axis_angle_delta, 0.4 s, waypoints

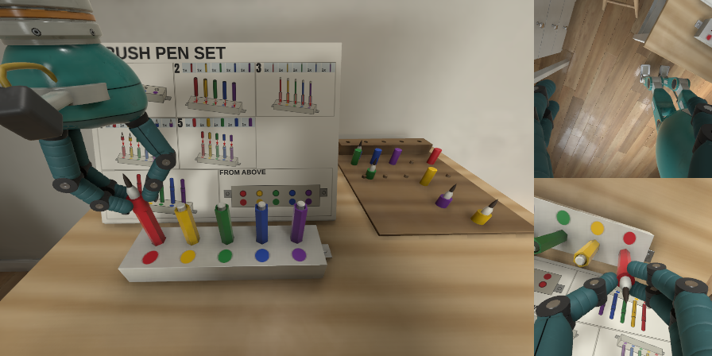R 410 35 125, 0 0 -100, 5 100 0, 8, tips 0 -13 145, 12 12 146, -12 12 146. L 313 358 418, 0 -1 -100, 1 -100 1, 126, tips 0 75 145, 12 -74 147, -12 -74 147. Base. Head -24 37. Camera 188 -35 278, 73 -33 -60, -41 -91 0

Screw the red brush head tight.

right position: -0.2 0.0 -0.1; rotation: -0.01 0.00 -1.00 52.1; gripper: 0.0; thumb: 0.0 1.5 -0.6; index: 0.0 -1.1 -0.4; middle: 0.0 -1.3 -0.5
left position: 0.0 0.0 0.0
base: 0.0 0.0 0.0
head: 0.3 -0.1
